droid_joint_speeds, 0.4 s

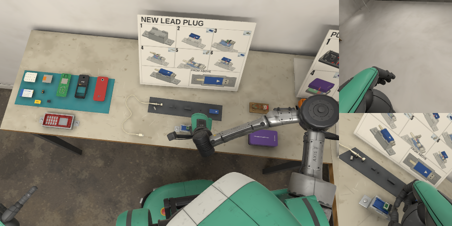R joints 109 27 -114 127 53 -85 122, 404 -27 34, -1 4 -100, 96 -26 -2, 1, tips 18 34 106, 19 57 108, 6 44 65, -10 42 57, -22 42 52. L joints -39 12 74 121 143 -38 -6, 263 548 248, 88 -48 6, -43 -83 -35, 96, tips 15 12 123, 21 -106 124, 4 -106 125, -13 -107 122, -28 -104 102. Torso joints 239. Camera 166 113 1012, 30 -5 -95, -14 -99 1

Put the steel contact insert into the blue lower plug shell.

[-0.02, 0.08, 0.02, 0.00, 0.03, 0.10, -0.07, 1.00, 0.000, 0.000, 0.000, 0.000, 0.000, 0.000, 0.000, 0.000, 0.000, 0.000, 0.000, 0.000, 0.000, 0.000, 0.000, 0.00, 0.00, 0.00, 0.00, 0.00, 0.00, 0.00, 0.00, 0.000, 0.000, 0.000, 0.000, 0.000, 0.000, 0.000, 0.000, 0.000, 0.000, 0.000, 0.000, 0.000, 0.000, 0.000, 0.000]
